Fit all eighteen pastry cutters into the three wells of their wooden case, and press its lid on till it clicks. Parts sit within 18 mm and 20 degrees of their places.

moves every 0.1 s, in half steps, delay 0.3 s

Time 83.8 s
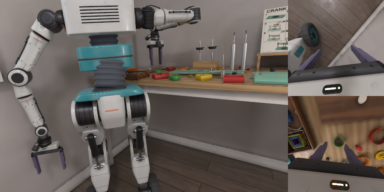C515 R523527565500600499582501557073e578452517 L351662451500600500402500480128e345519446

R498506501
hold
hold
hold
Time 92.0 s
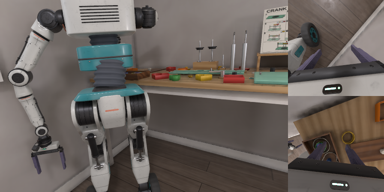C515 R446524582500600499586501551083e518441561 L351662451500600500402500480128e346519446

R508522514
R502514506
hold
hold
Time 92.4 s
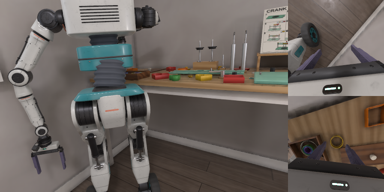C515 R455528595499600499583501555083e520445561 L351662451500600500402500480128e346519446

hold
R497510499500498500500
R497520499501498497500
R498526501
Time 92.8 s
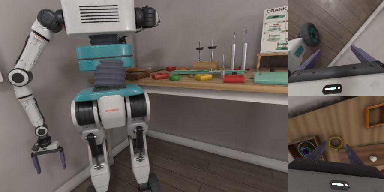C515 R456530597500600500583500555083e520446561 L351662451500600500402500480128e346519446

R498528501500500500500
R500528500
R500526500
R500518500
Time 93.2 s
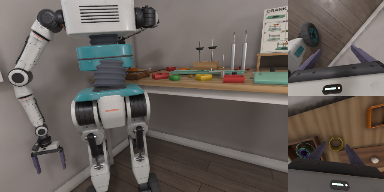C515 R455534597501600500583499556083e519448561 L351662451500600500402500480128e346519446

R500512500
hold
hold
R499500498500500500478
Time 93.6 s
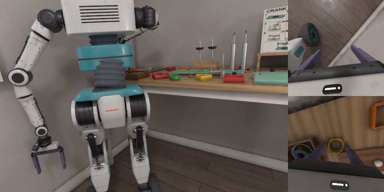C515 R455540597500600500583500556083e518451562 L351662451500600500402500480128e346519446

hold
hold
hold
hold
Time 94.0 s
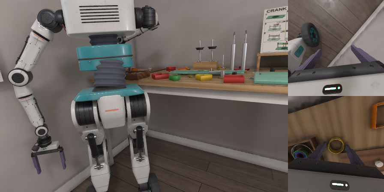C515 R455540596501600500583500556082e518451562 L351662451500600500402500480128e346519446

hold
R500502500500500500496
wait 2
R500484500500500500505
R500466500
R496444495500502500500
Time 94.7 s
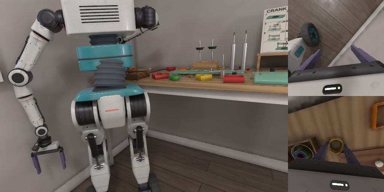C515 R455540596500600500583500556063e518451562 L351662451500600500402500480128e346519446

R492430486
R479430466500504500500e498458494
R463442444500508500500e489458494
R454462428499508498500e481468495
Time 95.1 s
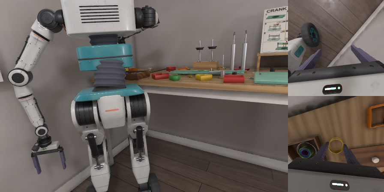C515 R455531596500600500583500555063e519448561 L351662451500600500402500480128e346519446

R449482422498508501500e473478498
R449498422498508501500
R451506425498508501500
R457514435498508501500
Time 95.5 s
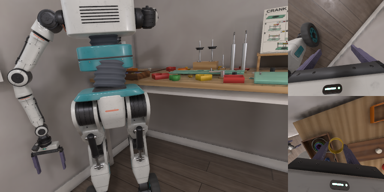C515 R447520583501600501586499551063e517439560 L351662451500600500402500480128e345519446

R468518450498506501500
R480522467
R489524483500502500500
R496518495
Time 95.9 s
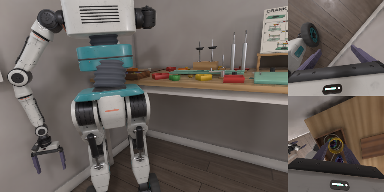C515 R437522567500600500589500546063e510437560 L351662451500600500402500480128e345519446

R500508500
R500504500
hold
R500500500
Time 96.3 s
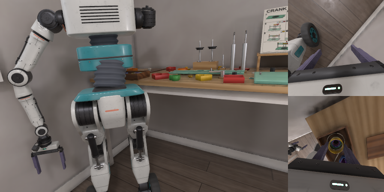C515 R435526564500600500590500544063e507439561 L351662451500600500402500480128e345519446

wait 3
R500514500
R500526500
R500526500
R500518500
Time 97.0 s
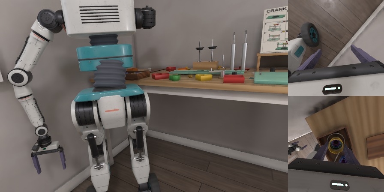C515 R435526564500600500590500544063e507439561 L351662451500600500402500480128e345519446

R499518498
R500520500
R501520502
R500518500
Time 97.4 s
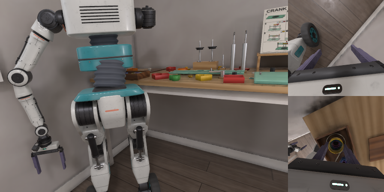C515 R435531564500600500590500544063e506442561 L351662451500600500402500480128e345519446

R499516498
R500512500
R500506500
R500502500
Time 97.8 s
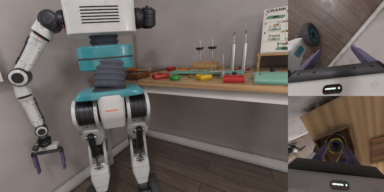C515 R435536564500600500590500544063e505444562 L351662451500600500402500480128e345519446

hold
R500500500500500500505
R500500500498500501510
R500500500498500501509
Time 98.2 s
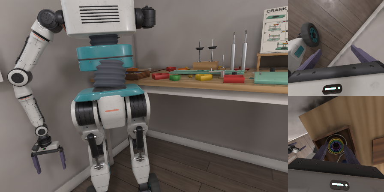C515 R435538564500600500590500544064e505445562 L351662451500600500402500480128e345519446

R501500502500500500500
hold
R500496500
R500480500
R502462504500500500520
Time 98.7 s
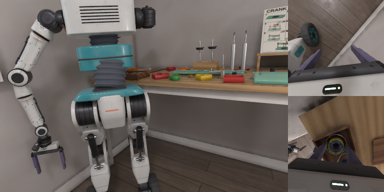C515 R435538564500600499590500544074e505445562 L351662451500600500402500480128e345519446

R510448524503496501500
R520442548508490503500
R529458574511486506500
R537478593512484508500
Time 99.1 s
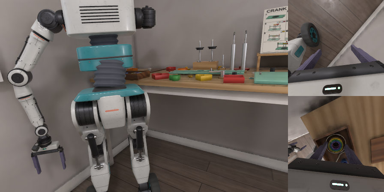C515 R435535564500600500590500544073e506443562 L351662451500600500402500480128e345519446

R541494602512484508500
R540498605512482508500e542508495
R540500605514482507500
R539498603515484509500
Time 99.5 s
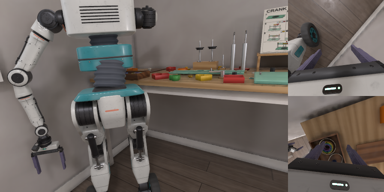C515 R441524580495600507585500553093e516440560 L351662451500600500402500480128e345519446

R538500601513484510500
R539500603511482511500
R539498603511482511500
R538498601514484512500
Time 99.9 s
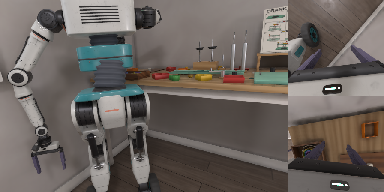C515 R449524600489598514578500563093e524443560 L351662451500600500402500480128e345519446

R538500601514484512500
R537504597511484511500
R531508584508486509500
R524512568508488508500
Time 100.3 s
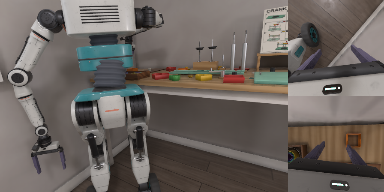C515 R457524622479596519569501572093e527449560 L351662451500600500402500480128e345519446

R515518546507492506500
R507522527506496504500
R503516512
R500508504
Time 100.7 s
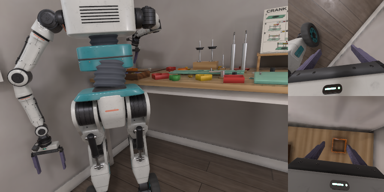C515 R466525644468592523560501580093e521457562 L351662451500600500402500480128e345519446

hold
hold
hold
hold
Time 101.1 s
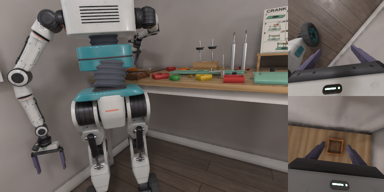C515 R467529647466591524558500581093e519460562 L351661451500600500402500480128e345519446

R499508498
R497518499
R497526499
R498528501
R500530500
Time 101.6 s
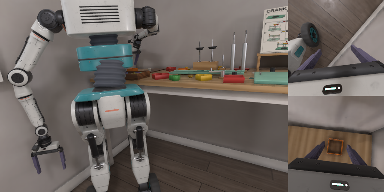C515 R467529647466591524558500581093e519460562 L351662451500600500402500480128e345519446

R500526500
R500518500
R500512500
R500506500
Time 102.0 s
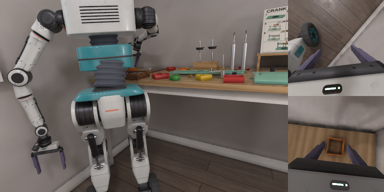C515 R466536647466591524558500581093e518463562 L351662451500600500402500480128e345519446

hold
R500500500500498500477
hold
R500502500500500500500
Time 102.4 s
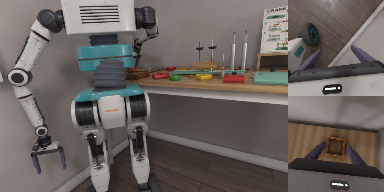C515 R466538647466591524558500581093e517465562 L351662451500600500402500480128e345519446

hold
hold
hold
R500500500500500500494
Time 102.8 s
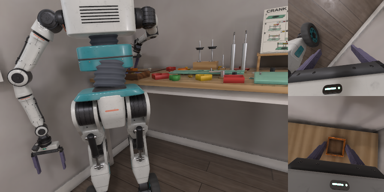C515 R466539647466591524558500582076e517465562 L351662451500600500402500480128e345519446

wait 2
R500484500500500500506
R499464498
R494442492500496500500
R486432482500492500500
R468434461500488500500
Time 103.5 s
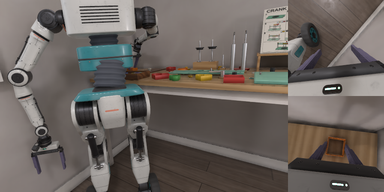C515 R466536647466591524558500582075e517465562 L351662451500600500402500480128e345519446

R452446442500484500500
R442464429498480501500e525466492
R437480423498480501500e517476495
R436492421498480501500e510490498
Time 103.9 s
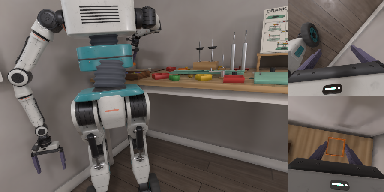C515 R461522641464591523552499585075e523457561 L351662451500600500402500480128e345519446

R436496421498480501500e504492498
R436498421498480501500
R436500421498478501500
R436500421500478500500
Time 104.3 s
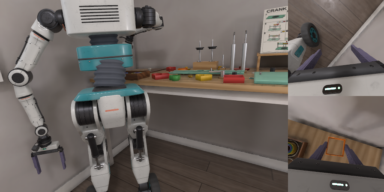C515 R448518624461591517539499592075e527452560 L351661451500600500402500480128e346519446

R436500421500480500500
R437500423498482501500
R441500427498482501500
R449500437500482500500
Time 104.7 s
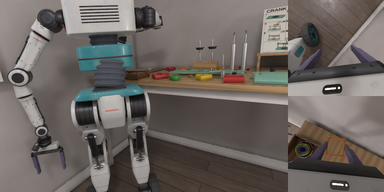C515 R435518609460591511526499597075e525450560 L351662451500600500402500480128e346519446

R458500448500486500500
R468500461499490503500
R478500473499494503500
R489500485500496500500
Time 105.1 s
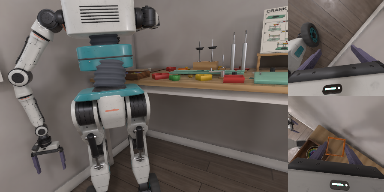C515 R421518591459591505511499599075e520450561 L351662451500600500402500480128e346519446

hold
hold
R501500502
B499500499
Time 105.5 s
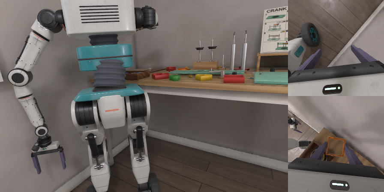C515 R417518586458591503506500600075e517450562 L351662451500600500402500480128e346519446

B493500492
B481500480
B467501465
R503496497 B455502453
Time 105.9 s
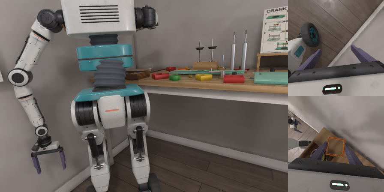C515 R418518586458591503507500600075e517450562 L351662450500600500402500480128e346519446

L501500502 B446503444
R502498499500502500500 B441503438
L501500502 B440503436
B442504437
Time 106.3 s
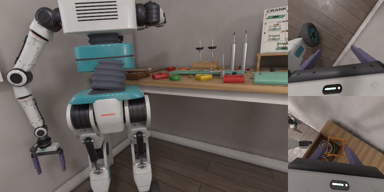C515 R435518574459591508518500598075e529450542 L353662447500600500400500492128e347519444

B446503442
R498502501 B454502451
B464502462
B477501475
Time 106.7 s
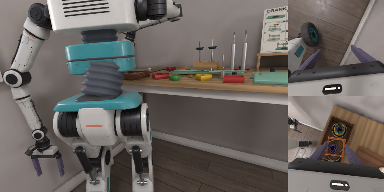C515 R460518548461591516538500593075e546450499 L355661440500600500401500511128e348519438

R496502502 B490500488
L499500498 B499500489
B502500477
L500500500 B501500466
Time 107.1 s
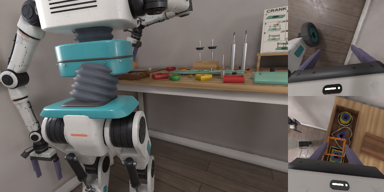C515 R471518533463591520547500588075e552450471 L355662436500600500402500521128e348519434

B500500466
B499500480
R498500501500498500500
hold
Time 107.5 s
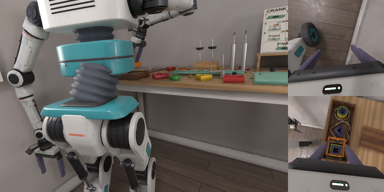C515 R481518532464591523554500584075e556450464 L358661444500600500404500528128e350519441

hold
hold
R503512501
R505524502500502500500
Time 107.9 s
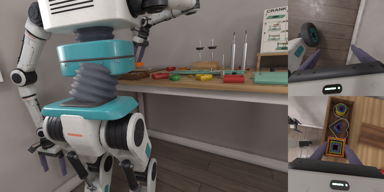C515 R483518531465591523555500584075e558450460 L358662445500600500405500531128e352519444

R505530502
R503526503
R501516502
R500508500
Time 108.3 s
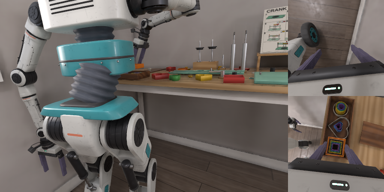C515 R484522531465591523555500583075e558451460 L358661445500600500405500531128e351519444

hold
hold
R500500500
hold
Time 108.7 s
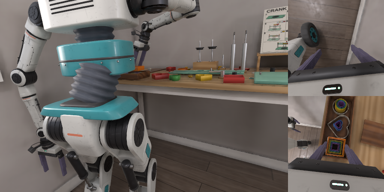C515 R484525531465591523555500583075e558453461 L358661445500600500405500531128e351519444

R500502500
R500514500
R500526500
R498526501
R498518501
R499518498
R500520500
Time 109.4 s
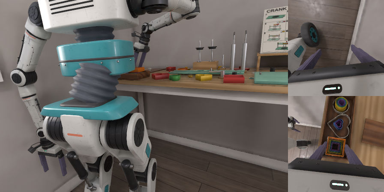C515 R484528531465591523555500583075e558455461 L358662445500600500405500531128e351519444

R500520500
R500518500
R500516500
R500512500
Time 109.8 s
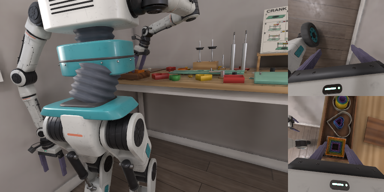C515 R484532531465591523555500583075e557457461 L358661445500600500405500531128e351519444

R500506500
R500502500
hold
hold
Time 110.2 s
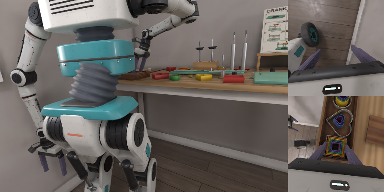C515 R484536531465591523555500583075e557459461 L358661445500600500405500531128e351519444

R500502500500500500510
R500502500500500500508
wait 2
R500488500
R500470500
R512454493499506498520
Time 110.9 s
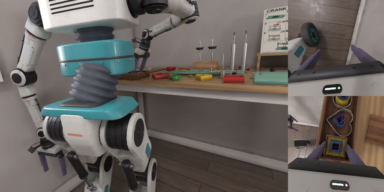C515 R484536531465591523555500583083e557459461 L358662445500600500405500531128e351519444

R533444480498514496500
R557448465496520495500
R578470448493526494500e554462447
R590490440493528494500e558470436
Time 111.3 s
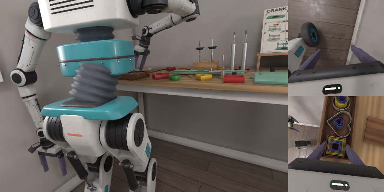C515 R484532531465591523556500583083e558456460 L358662445500600500405500531128e351519444

R591498438493530494500
R593500437492530492500
R593502437491530493500
R593502437491530495500
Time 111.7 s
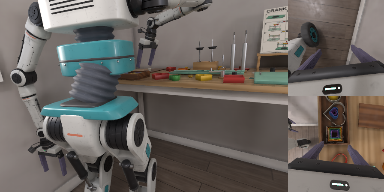C515 R500523520474593527571500570103e570448449 L358662445500600500405500531128e351519444

R593502437491528495500
R592502435490528496500e531496424
R592502435490530496500
R593502437490530496500
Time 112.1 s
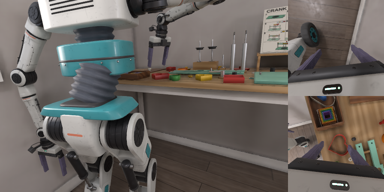C515 R521523506484595527585500552103e580446433 L358662445500600500405500531128e351519444

R592502435490530496500
R592502435490530496500
R592502435490530498500
R590500436488530498500
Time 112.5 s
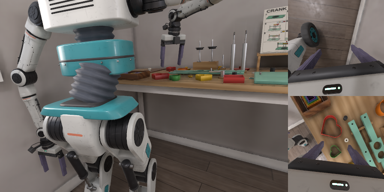C515 R541523492492597523595500532103e587447415 L358662445500600500405500531128e352519444

R590500436488530498500
R590500436490528498500
R590500436490528498500
R590500436489530500500
